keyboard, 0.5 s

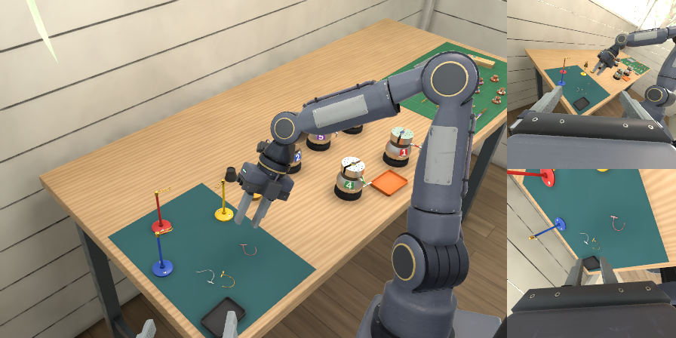R 2 743 730, -38 86 -35, 86 47 20, 31. L -77 596 375, 9 28 96, 97 -23 -2, 110. Camera 880, 1 63 77, 100 -2 0

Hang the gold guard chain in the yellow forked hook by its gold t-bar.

R> a18 f29 s24 i13 q15 j1
